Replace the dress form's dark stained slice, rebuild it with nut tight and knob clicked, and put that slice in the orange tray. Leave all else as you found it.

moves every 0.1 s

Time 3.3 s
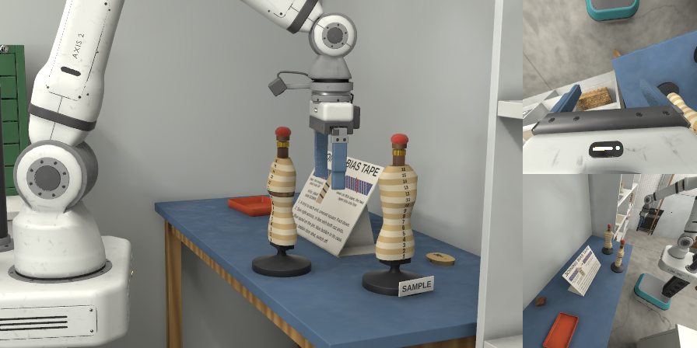C509 R528552549500600500486500599110e445451548

hold
B500500502
B500500509
B500500519
B500500532
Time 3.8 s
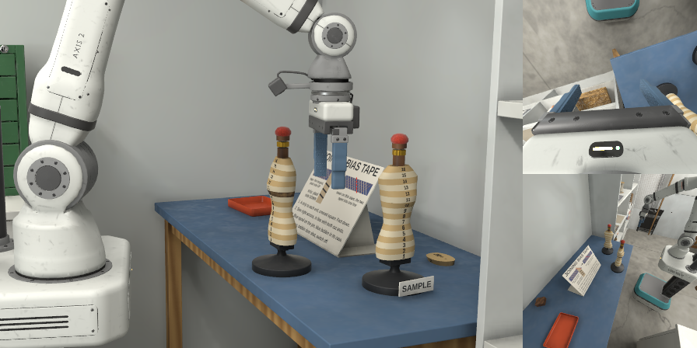C509 R527552551500600500485500599110e445451548

R500500501 B500500544
B500501556
R500500501 B501501568
B501502579
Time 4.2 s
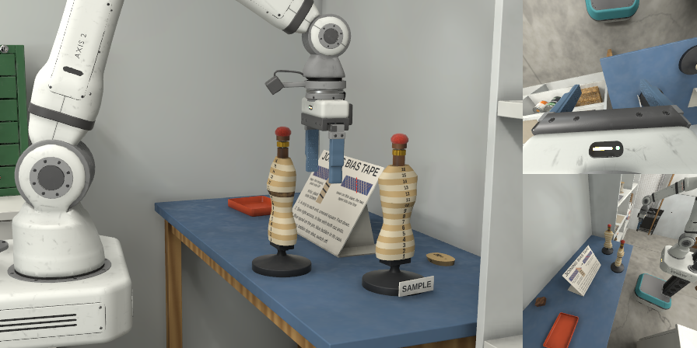C509 R526552563500600500476500597110e444451552

B501502589
R500500501 B501503598
B501504605
B501505610
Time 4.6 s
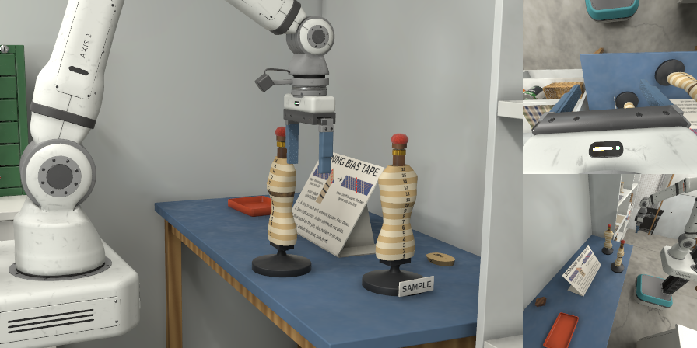C509 R521552585500600500458500591110e443451559

R500500500500499500500 B500505615
R498499498 B502509616
B502510614
B498507613
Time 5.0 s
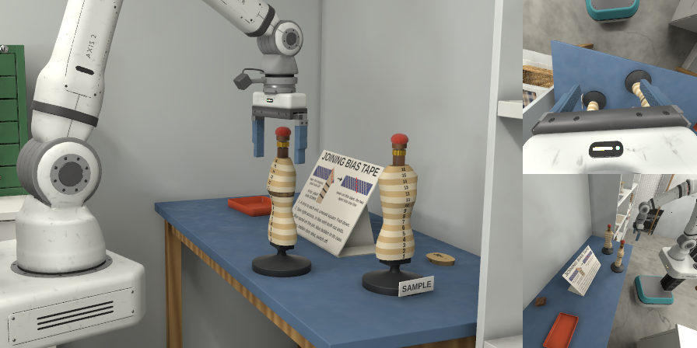C509 R509553614500600499436500577110e439451568

B499510612
B502516601
B500513597
B500513597
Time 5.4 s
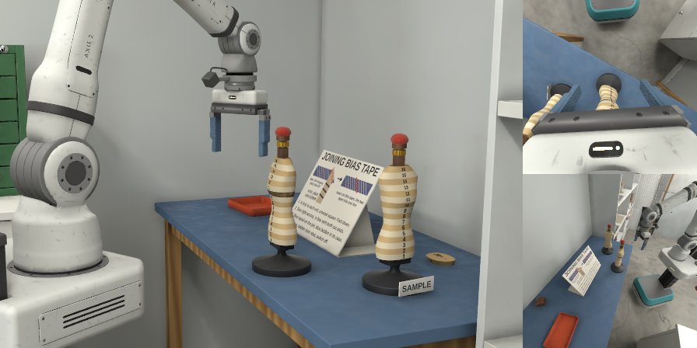C509 R489553636500600499418500558110e433451574

B504519586
B503517578
B501515571
R503497493 B503519560
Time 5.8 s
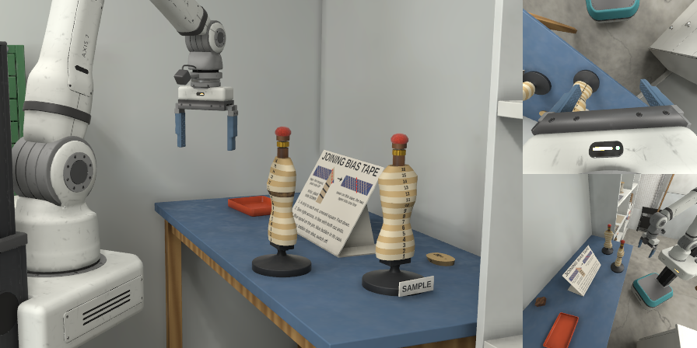C509 R468552651500600500408500539110e427451579

B503520549
B502518540
R504498496 B502520529
R500500501500501500500 B502521516
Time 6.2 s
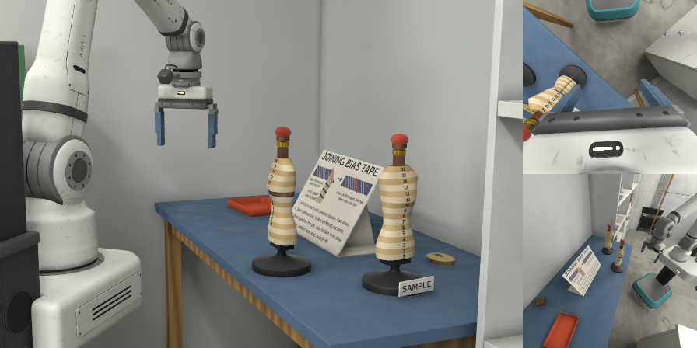C509 R459552658500600500405500531110e424451582

hold
hold
R500499499
hold
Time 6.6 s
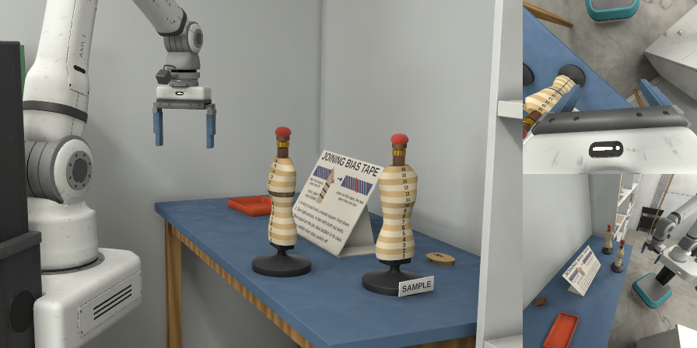C509 R458552658500600500405500531110e424451583

hold
hold
hold
hold
hold
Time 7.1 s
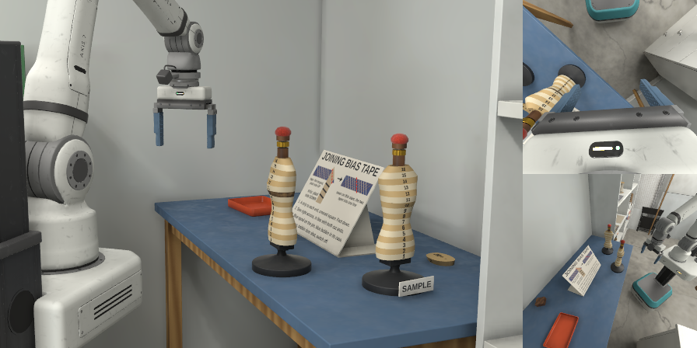C509 R458552658500600500405500531110e424451583

B500500500
B502500500
B505500500
B508500501
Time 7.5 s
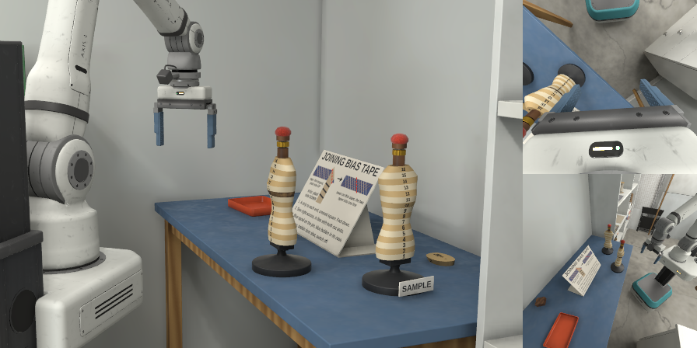C509 R458552659500600500405500531110e424451584

B512500500
B517500500
B522500499
B525500497
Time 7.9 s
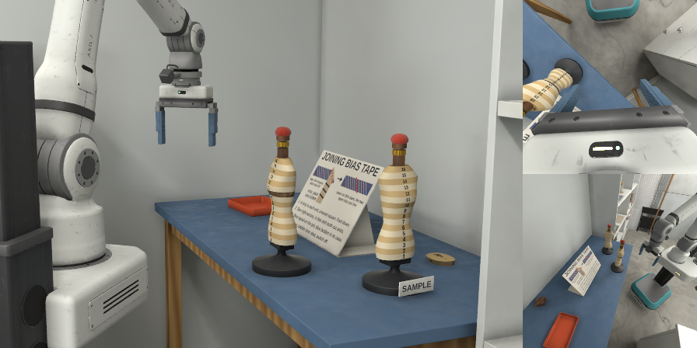C509 R459552666500600500404500529110e425451591

B529500497
B533500497
B536500497
B539499498
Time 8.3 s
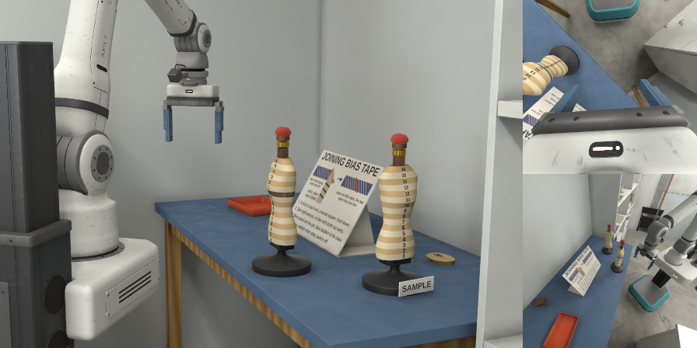C509 R462552680500600500404500528110e429451603

B543499499
B545499500
B547499502
B550499503
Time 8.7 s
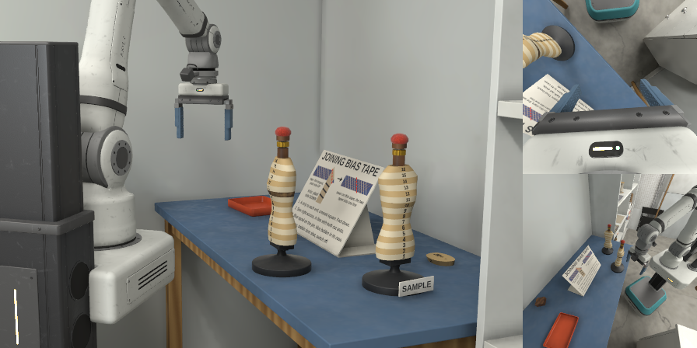C509 R466552698500600500404500528110e434451621

B552500504
B554500505
B555500505
B555500505
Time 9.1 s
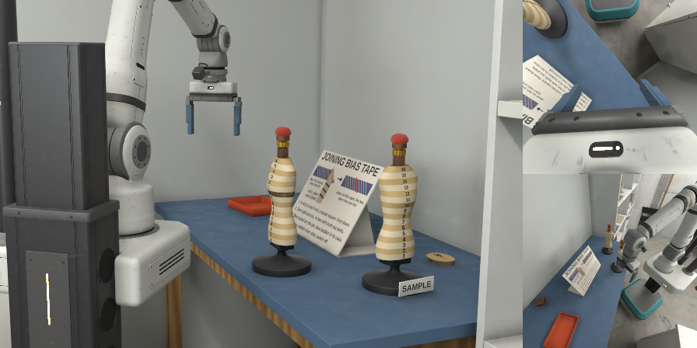C509 R471552720500600500404500527110e439451643

B556500506
B557501506
B557501506
B556501505
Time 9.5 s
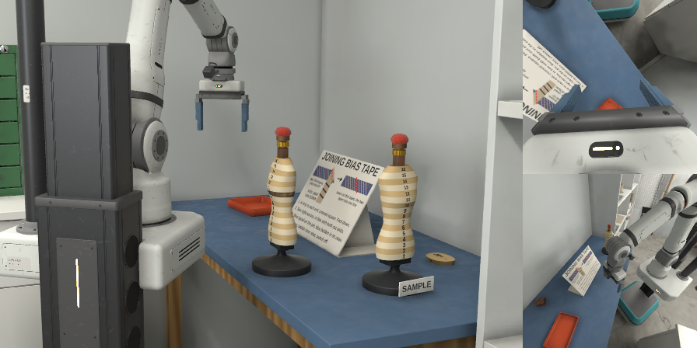C509 R475552743500600500403500525110e445451666

B556501504
B555501503
B554501503
B552501503
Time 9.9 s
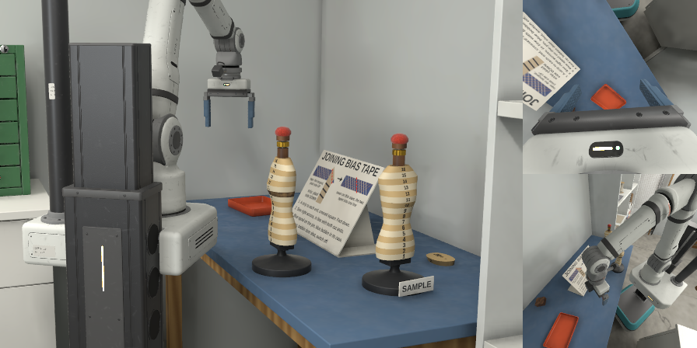C509 R478553766500600500403500523110e450451688

B550501502
B547501500
B545501499
B543502498
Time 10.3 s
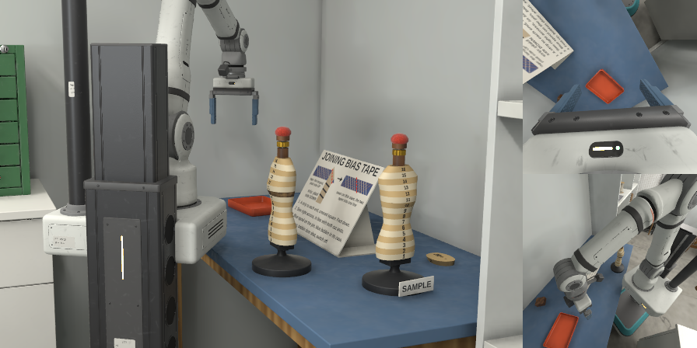C509 R481553784500600500402500522110e454451708

B540502498
B536502495
B533502493
B530502492
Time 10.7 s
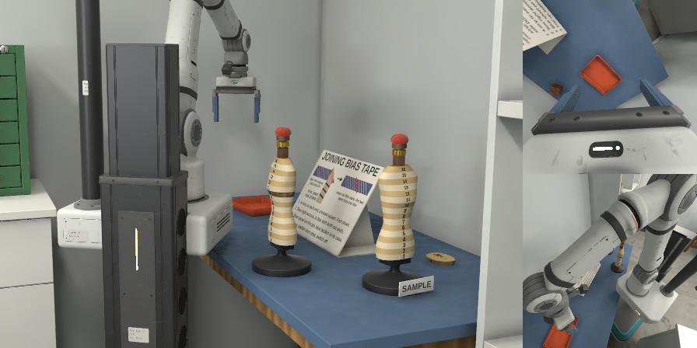C509 R482553802500600500402500519110e456451723

B526502491
B522502490
B517502490
B513502490
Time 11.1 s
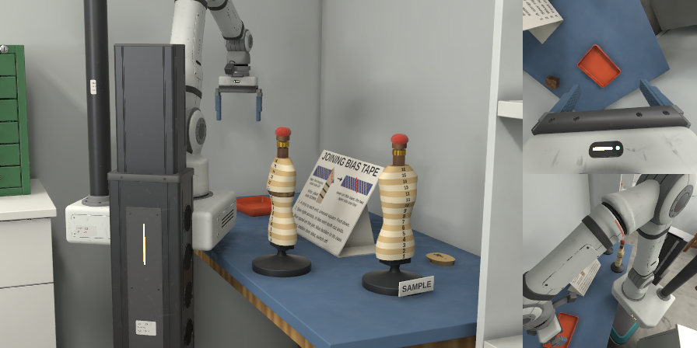C509 R483553812500600500402500519110e458451733

B509502491
B505502491
hold
hold
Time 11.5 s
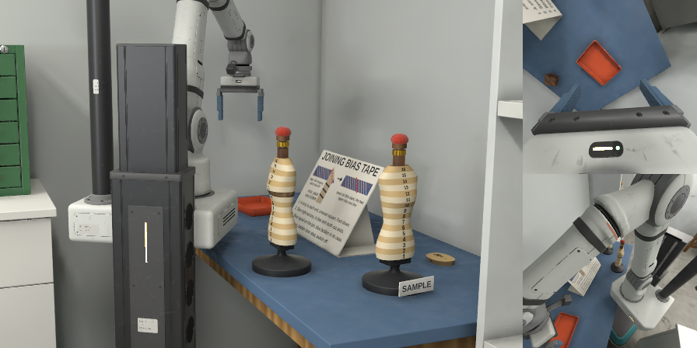C509 R484553815500600500402500520110e459451735

hold
hold
hold
R503497487500503500460 B500500500
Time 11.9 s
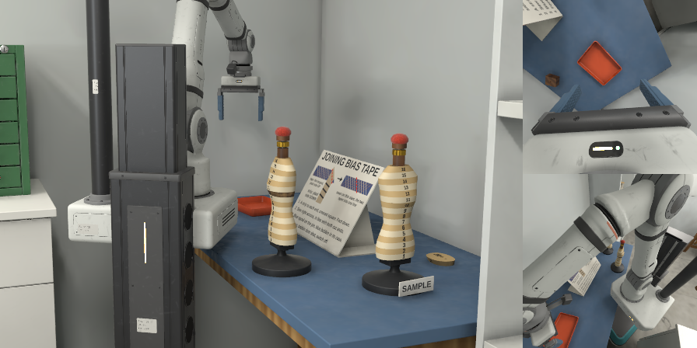C509 R485552814500600500402500520110e459451735

R508495474500506500460
R513492459500511500460
R516490450500516500460
R518489446500519500467
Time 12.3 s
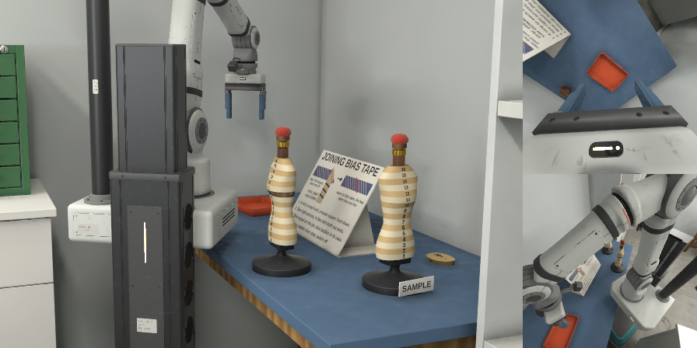C509 R488550802500600500405500531090e456448723

R519489446500521500500
R522489447499523500500
R523489447499524500500
R521490446499525500500
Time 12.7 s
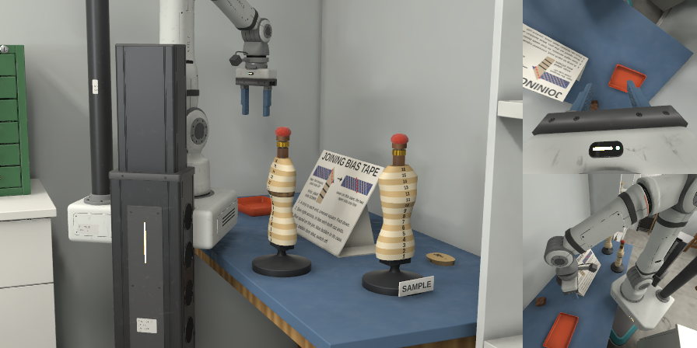C509 R497545777499600501422499562062e448447707

R517491445499526499500
R513491444499526499500
R511492445499526500500
R508494459499520500500
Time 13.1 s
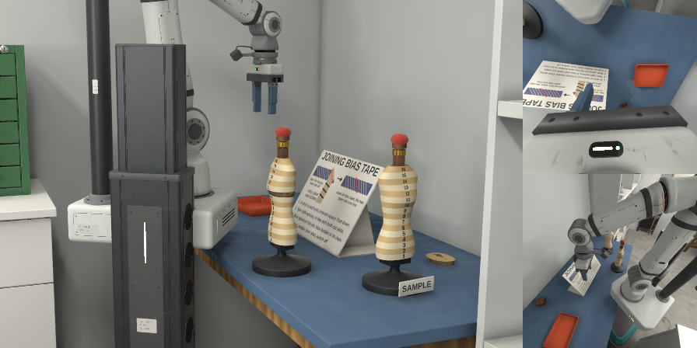C509 R503541754500600501449499586062e436449698

R504497480
hold
hold
R500500500
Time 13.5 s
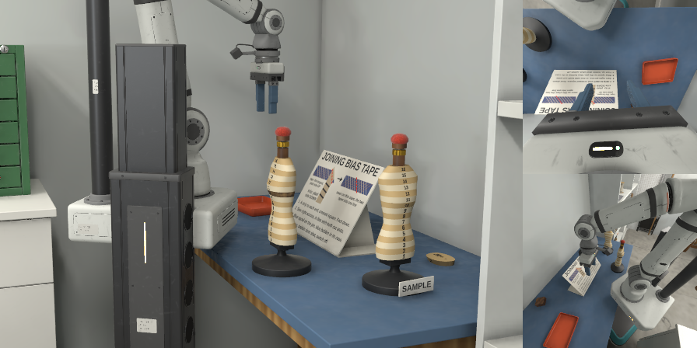C509 R504541749500600500457500590062e433450697

hold
R502499500500501500500
R515496501500505500500
R530492499500510500500
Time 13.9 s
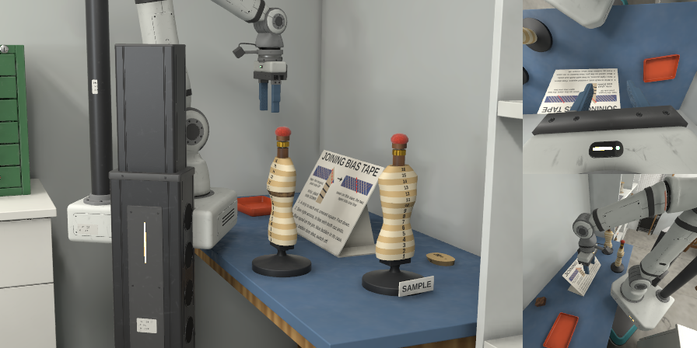C509 R507540749500600500461500592062e434449698

R542488490500514500500
R546486478500517500500
R542485465500519499500
R537486456499520499500
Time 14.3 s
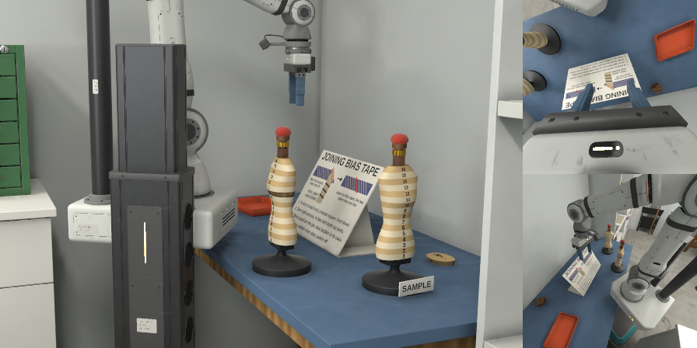C509 R525534738500600501485499599062e441448706

R528487450499520499500
R522488446499519500500
R514489443499519500500
R508490441499519499500
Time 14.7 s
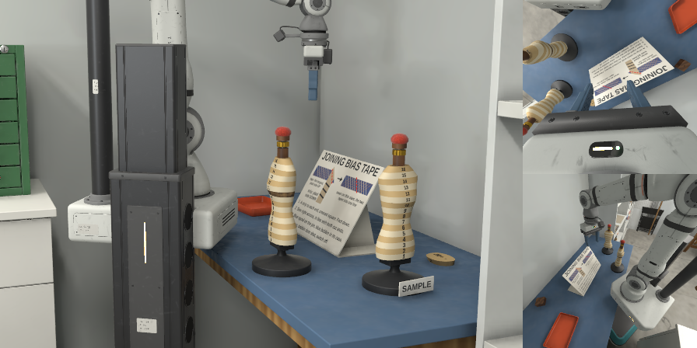C509 R533529715499600500513500599062e443448709

R502491441499518499500
R496493441499517500500
R491495441499517500500
R486496442499517500500
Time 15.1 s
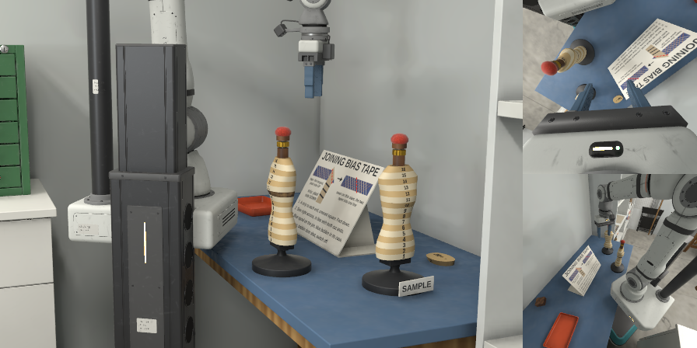C509 R530527691500600501537499593062e441448712

R480497444499516500500
R476500446499515500500
R470503448499515500500
R468507452499514500500
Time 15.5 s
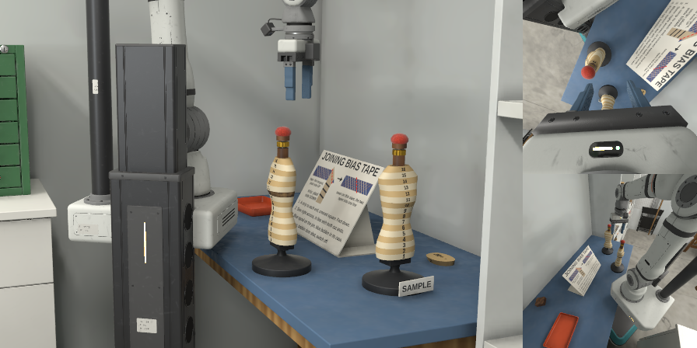C509 R521527672500600501554499584062e441448715

R471513463499510501500
R478516475498506501500
R488512488498503501500
hold
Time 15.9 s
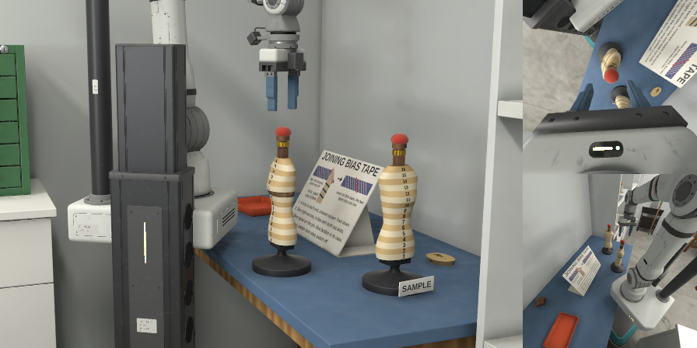C509 R511532660500600500563500578062e441448717

hold
R500500500500500500500
hold
hold
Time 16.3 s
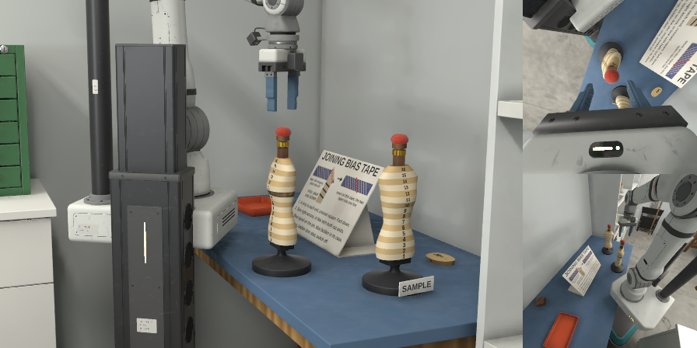C509 R511532660500600500563500578062e441448717

R501510502500500500494
R501521503
R501527502
R500527501
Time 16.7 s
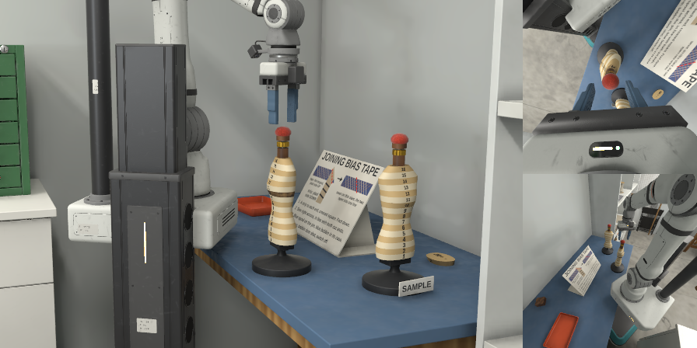C509 R512541661500600500563500578056e443448715

R500523500
R500517500
R500509500
hold
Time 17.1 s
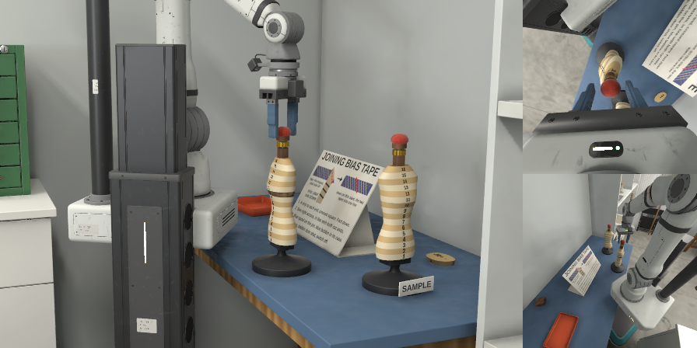C509 R512547661500600500563500578056e446447713

hold
R500500500500500500460
R500500500500500500460
R500500500500500500460
R500500500500500500460
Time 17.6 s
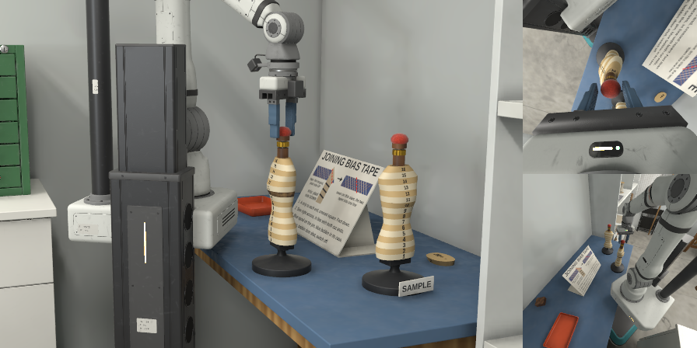C509 R512547661500600500563500578041e446447713

R500500500500500500460
hold
hold
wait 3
R499495499
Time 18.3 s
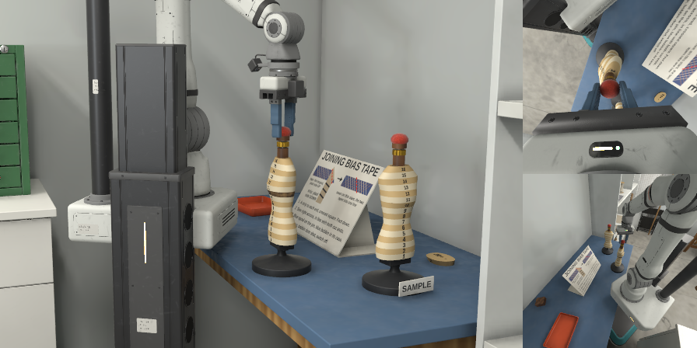C509 R512547661500600500563500578034e446447713

R499490499
R499487500
R500489500
R500493500
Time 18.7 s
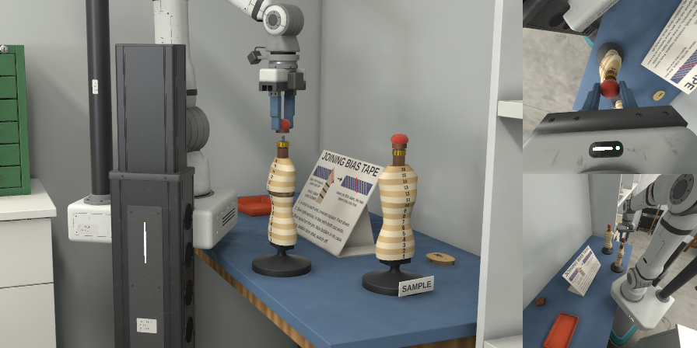C509 R512543661500600500563500578034e444448715

hold
hold
R507502487500503500500
R514504474500507500500
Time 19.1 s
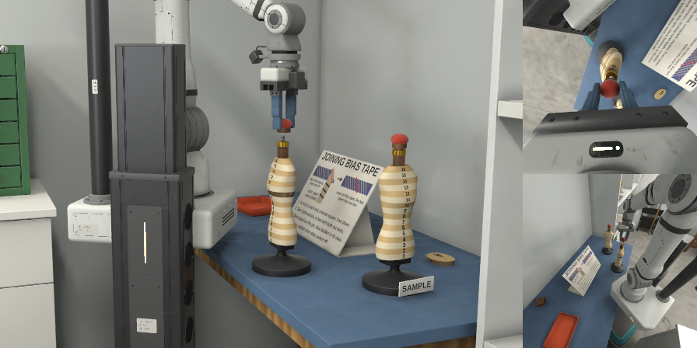C509 R513542658500600500565500576034e445447714

R522508460500513500500
R524511453500517500500
R525515450500520500500
R525518449499521500500
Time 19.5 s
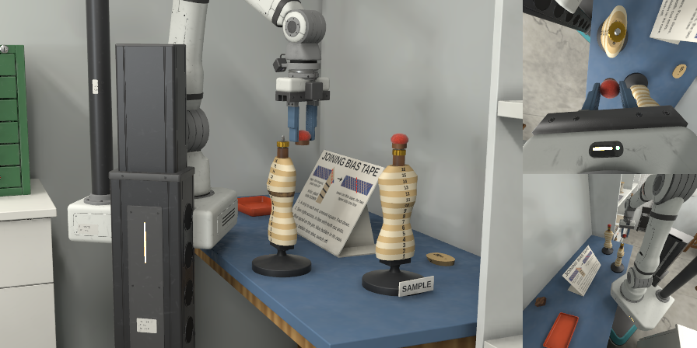C509 R521547641499600501580500561034e461448700

R524522450499523499500
R523524452499524499500
R522527453499526500500
R522529454499526500500
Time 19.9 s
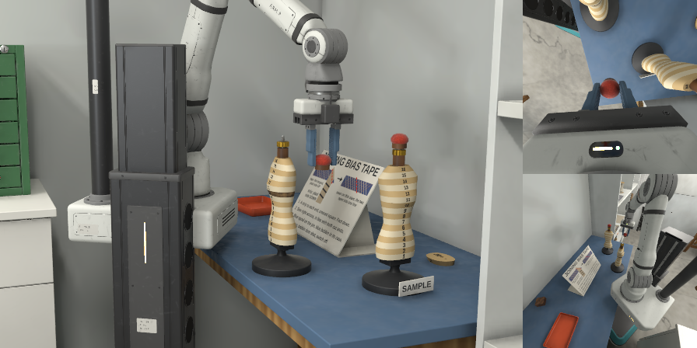C509 R531558619499600501597501526034e475454682

R522532456499527500500
R522534458499527499500
R523537460499527499500
R524538462499526500500
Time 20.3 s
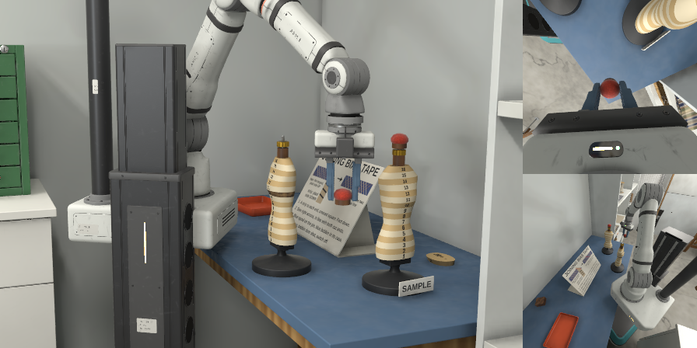C509 R539571603500600500600500492034e487466666

R525540465499526500500
R527542468499525499500
R529543472499523499500
R531544477500522499500
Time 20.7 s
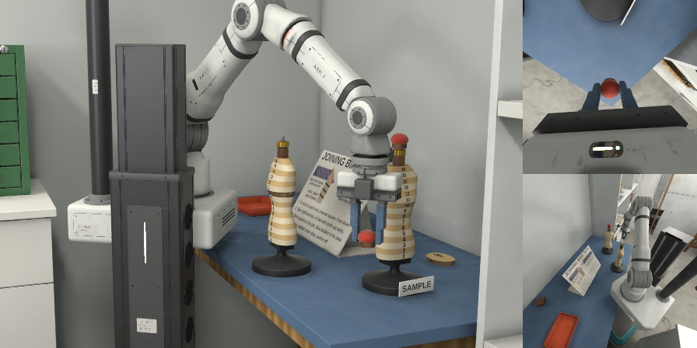C509 R549588590499600500591501458034e499482652

R534545483500520500500
R535545489499517500500
R534546496499512499500
R530546501499507499500
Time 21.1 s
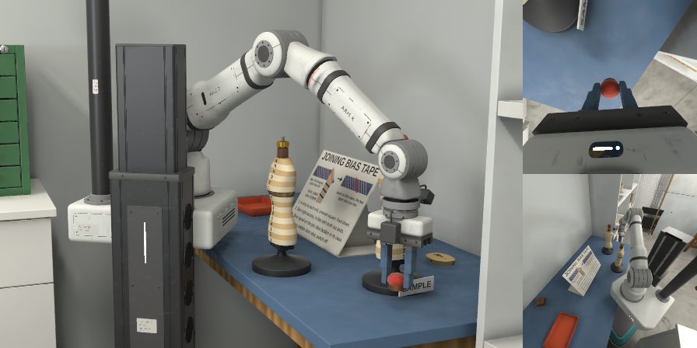C509 R564609584499600501577501437034e510501644

R519539502
R509529502
R502517501
R500510500
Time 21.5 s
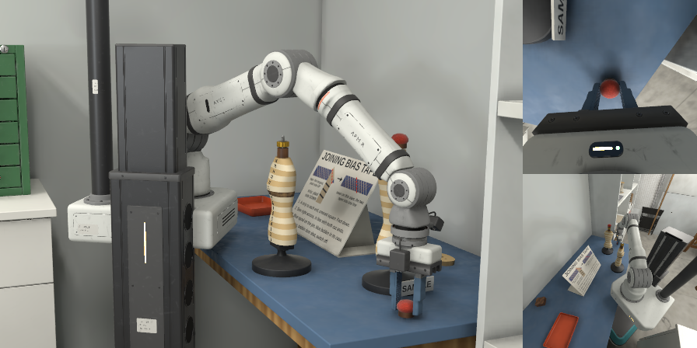C509 R568620585500600500577500436034e514511642

hold
hold
R500501500500500500516
R500500500
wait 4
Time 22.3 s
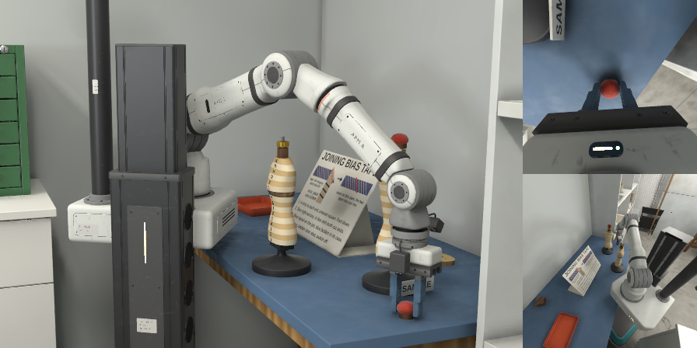C509 R568621584500600500577500436037e514511642

hold
hold
R500499501500500500504
hold
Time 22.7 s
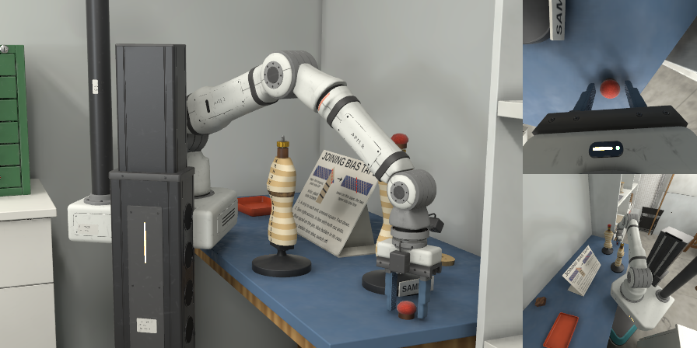C509 R568621585500600500577500436054e514511642

R500497500
R498485500500503500500
R495469501500507500500
R489455506500511500500
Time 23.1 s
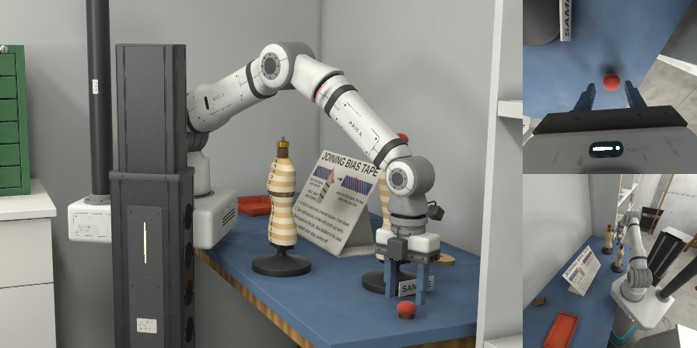C509 R567612585500600500572500431054e513507643

R483449511500513500500
R480447517500516500500
R479448522500518500500
R479450526501519500500
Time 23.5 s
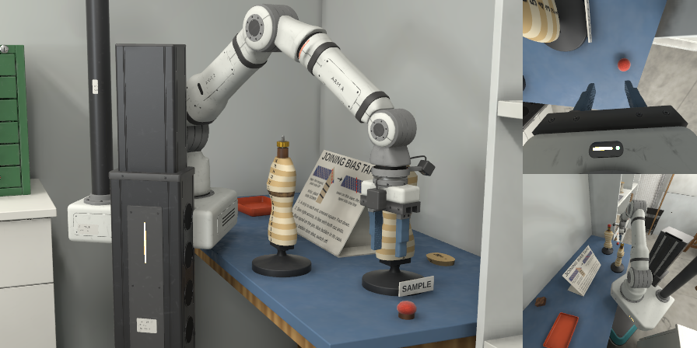C509 R559591592500600499554499416054e505488651

R479453528501519501500
R478456530500520501500
R478458532500520500491
R477460533501520500500
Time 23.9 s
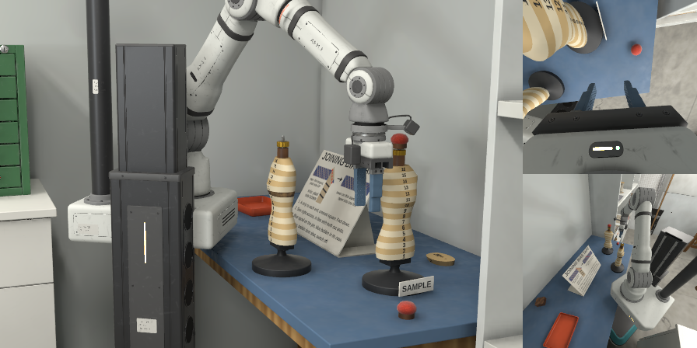C509 R550573605501600499529499404047e495471663

R476462534501520500500
R475465535501520501500
R475466537500520501500
R474467538500520501500
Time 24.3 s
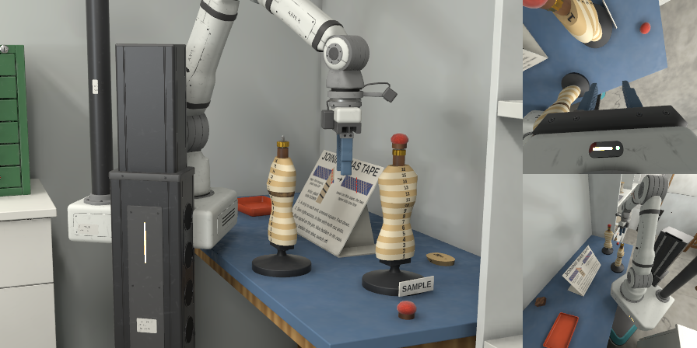C509 R541560618500600500504500400045e483458677

R472468540501520500500
R470470542501519500500
R470472543501518500500
R470474545501517501500
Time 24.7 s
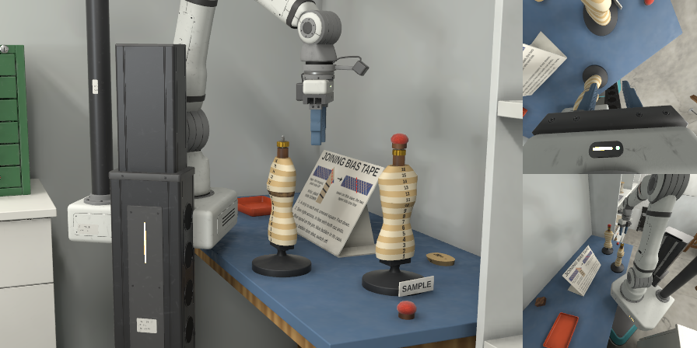C509 R528546637501600500473500404045e467450694

R469477545501516501500
R467482546500513501500
R468487545500510500500
R473497538501506500500
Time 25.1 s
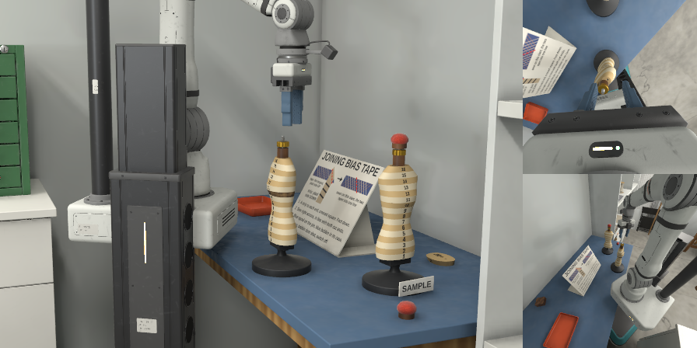C509 R515539656501600499457500410045e450447710

R481505527
R491506513
hold
hold
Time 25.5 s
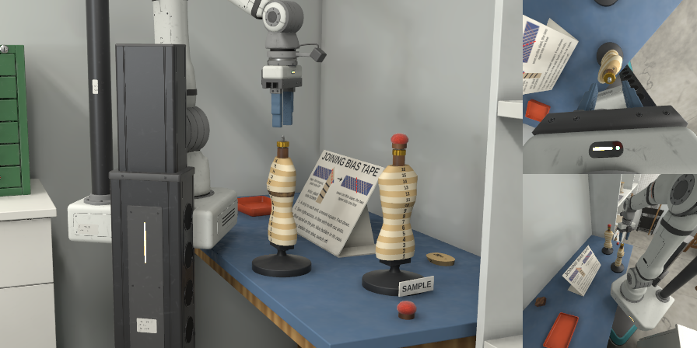C509 R512541661500600500456500410045e443448715

R500500500
R500502500500500500497
R500512501
R500523501
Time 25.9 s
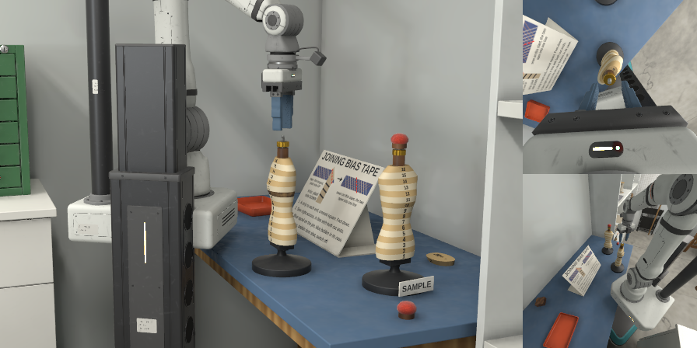C509 R512543661500600500456500410042e444448715

R501525501
R501520500
R500511500
hold
